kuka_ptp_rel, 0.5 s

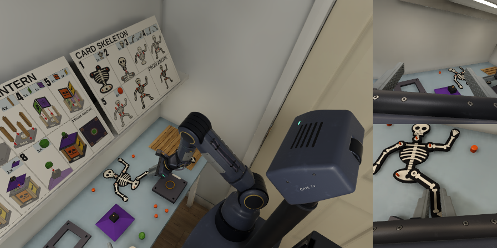R joints -25 58 -40 117 134 42 26, 524 -137 31, 61 34 -72, 49 -87 0, 18. L joints 62 12 -1 142 91 77 11, 361 307 246, 92 -39 -7, -38 -92 6, 110. Torso joints 512. Base. Camera 68 346 1053, 36 -61 -70, -81 -58 10

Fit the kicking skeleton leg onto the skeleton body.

R: PTP_REL {A1 0.82, A2 2.53, A3 0.46, A4 -0.82, A5 1.83, A6 1.43, A7 -1.18}
R: GRIP(0.0)
